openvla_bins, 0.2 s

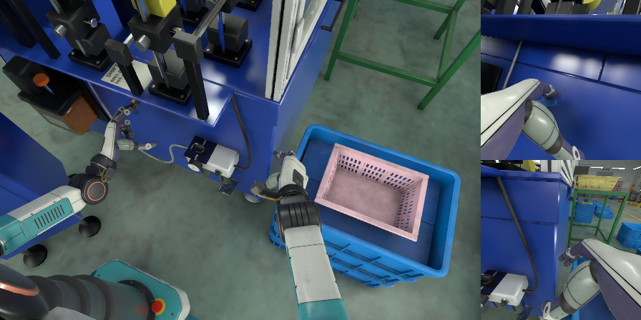R 71 25 757, -43 3 90, 55 -78 28, 76, tips 15 2 122, 24 93 122, 6 92 123, -9 32 78, -18 32 70. L -267 -97 848, 76 -36 54, 39 92 6, 93, tips 15 10 122, 24 -103 119, 6 -108 122, -9 -32 79, -19 -32 71. Camera 1271, -2 -45 -89

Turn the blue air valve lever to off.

114 144 153 136 128 148 189 128 130 128 128 125 129 128 125 128 128 128 128 128 128 128 130 132 134 128 128 128 255 128 128 128 128 127 128 128 129 128 128 128 128 128 128 128
